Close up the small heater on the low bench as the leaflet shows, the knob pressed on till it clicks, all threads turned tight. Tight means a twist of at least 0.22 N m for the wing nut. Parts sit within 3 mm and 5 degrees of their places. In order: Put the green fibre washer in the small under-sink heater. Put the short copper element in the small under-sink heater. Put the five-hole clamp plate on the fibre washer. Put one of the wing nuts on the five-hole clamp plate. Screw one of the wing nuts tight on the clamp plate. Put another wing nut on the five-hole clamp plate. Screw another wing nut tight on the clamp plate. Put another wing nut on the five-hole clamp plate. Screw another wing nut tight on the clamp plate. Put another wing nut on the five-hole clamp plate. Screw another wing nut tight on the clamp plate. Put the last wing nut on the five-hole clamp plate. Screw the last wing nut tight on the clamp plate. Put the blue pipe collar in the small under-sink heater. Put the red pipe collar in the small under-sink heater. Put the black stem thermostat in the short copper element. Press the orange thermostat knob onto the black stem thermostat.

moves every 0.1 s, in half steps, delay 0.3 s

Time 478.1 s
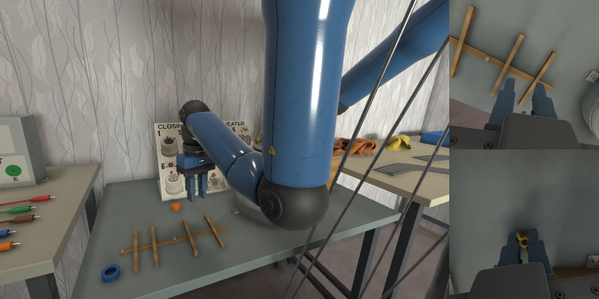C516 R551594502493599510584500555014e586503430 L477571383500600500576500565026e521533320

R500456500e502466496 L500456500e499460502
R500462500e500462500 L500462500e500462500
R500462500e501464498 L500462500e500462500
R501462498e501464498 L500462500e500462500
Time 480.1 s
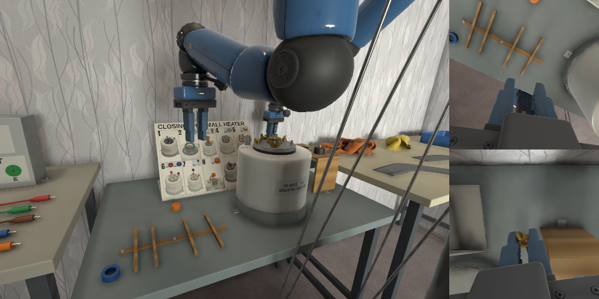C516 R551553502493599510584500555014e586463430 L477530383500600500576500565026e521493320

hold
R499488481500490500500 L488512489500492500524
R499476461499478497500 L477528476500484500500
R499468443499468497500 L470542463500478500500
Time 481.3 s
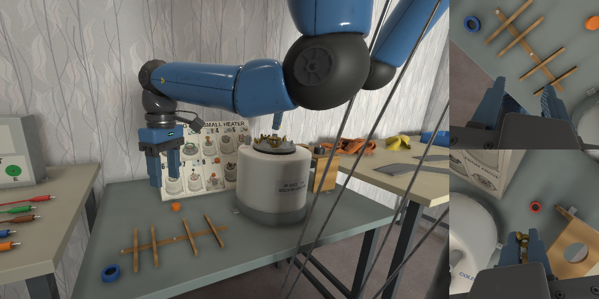C516 R550536471492600505538499593014e595484402 L459555364501600500542500591050e525492320

R496496370497436501500 L436582433499456502500
R495506372496436503500 L440576438499460502500
R496510375498438504500 L458564456499472502500
R498512383498442504500 L477546479499484502500
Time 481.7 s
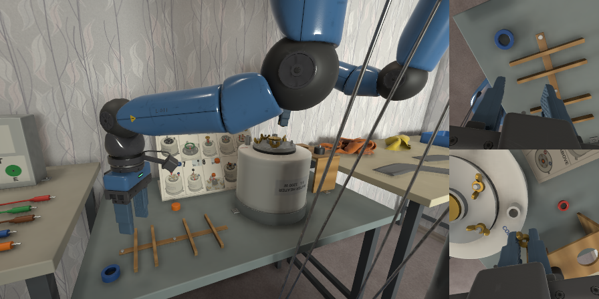C516 R549529444491600499489500599014e602490386 L445574349501600501508499600050e520493325

R500514413498456504500 L490524492
R499516447498474504500
R500512475497488501500 L500498500
hold
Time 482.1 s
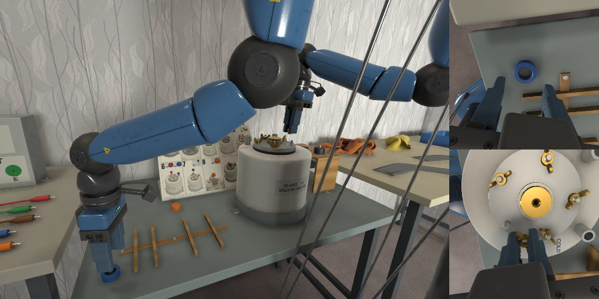C516 R549531418491599495447500585014e612493371 L437587341500600501490499599050e508493328

hold
hold
hold
R499502497502498501500
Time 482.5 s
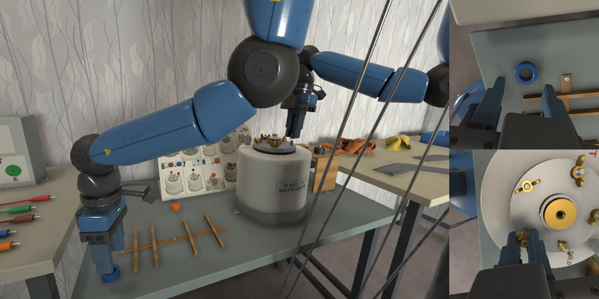C516 R549533413491599493440500580014e615493369 L437587341500600500490500599050e508493328

R499504497
R499508497
R500508500
R499506502
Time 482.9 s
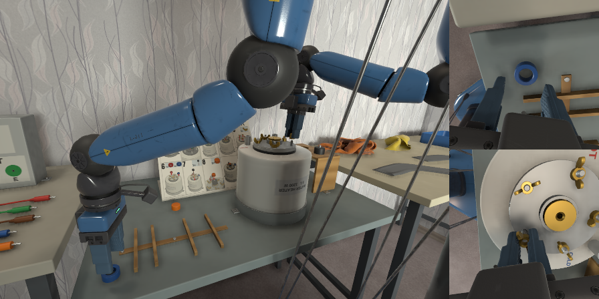C516 R548534413490599493440500580014e615493368 L437587341500600500490500599050e508493328

hold
hold
R498500499
R499500497
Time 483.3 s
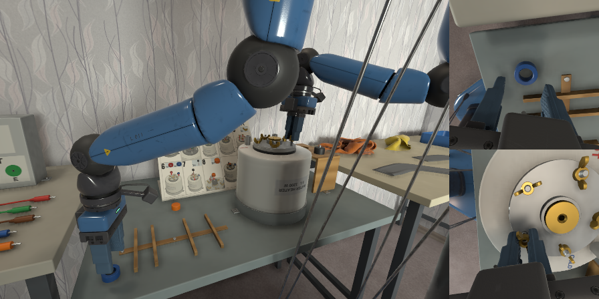C516 R548535413491599493440500580014e615493368 L437587341500600500490500599050e508493328

R501500498
R502500501
R502502501
R500506500
R500508500
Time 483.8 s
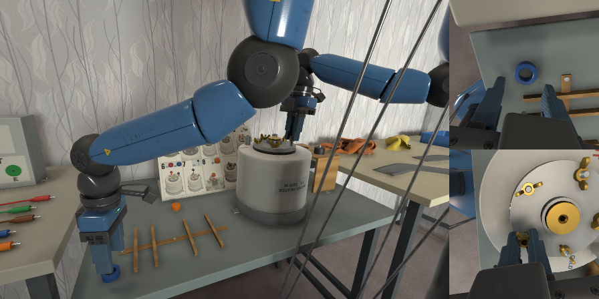C516 R548535413490599493440499580014e616493368 L437587341500600500490500599050e508493328

R500508500
R500510500
R500510500
R500510500
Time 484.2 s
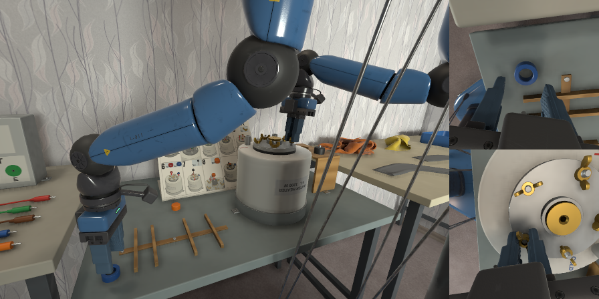C516 R548537413490599493440500580014e616493368 L437587341500600500490500599050e508493328

hold
hold
hold
R499500502
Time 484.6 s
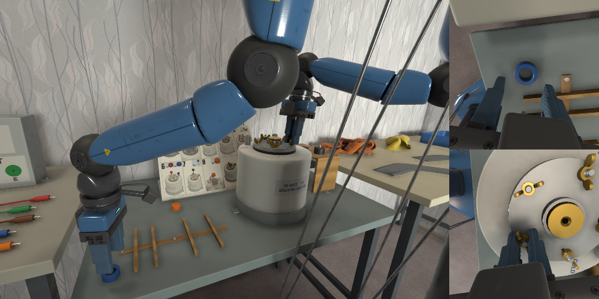C516 R548538413490599493440500580014e616493368 L437587341500600500490499599050e508492328

hold
hold
hold
R500500500
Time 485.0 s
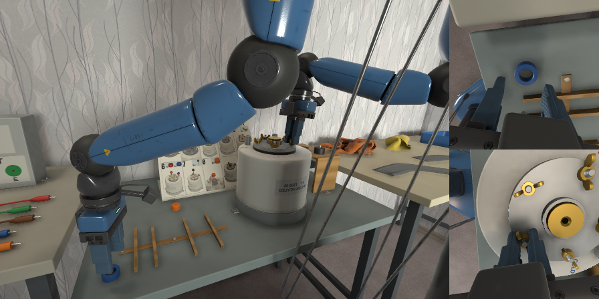C516 R548538413490599493440500580014e616493368 L437587341500600500490500599050e508493328

hold
hold
hold
R500500500500500500512
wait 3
R500500500500500500509
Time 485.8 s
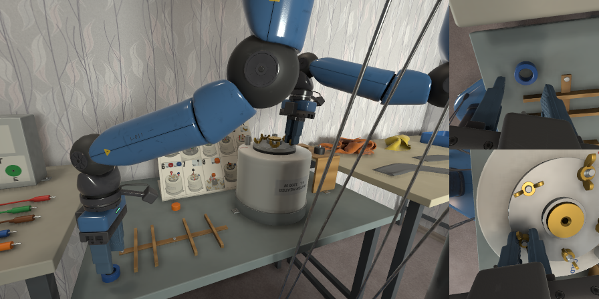C516 R548538413490599493440500580014e616493368 L437587341500600500490500599050e508493328

R503494499506500494500
R506486497513500484500
R518488505511498483500
R534494521505494491500
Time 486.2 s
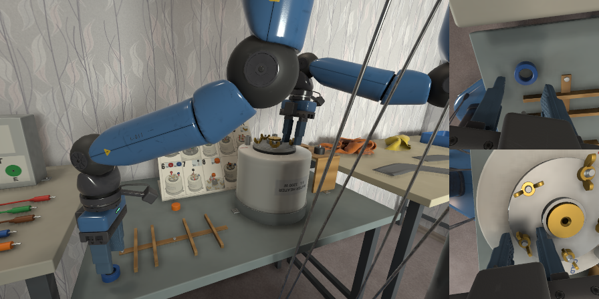C516 R548538413491599493440500580034e616493368 L437587341500600500490500599050e508493328

R540498515501492498500
R533500493500490500500
R525500475500490500500
R518500467500490500500
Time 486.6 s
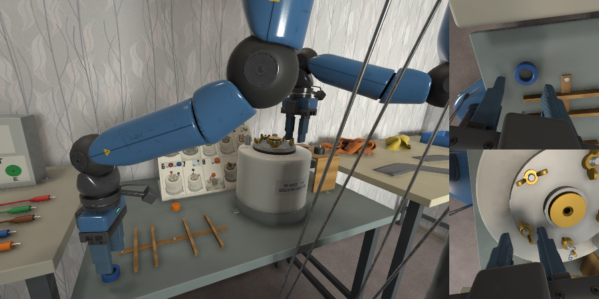C516 R553536415500600500438500578035e616493368 L437587341500600500490500599050e508493328

R499500461500490500500
R469500456500490500500
R458500461500490500500
R462500473498490499500
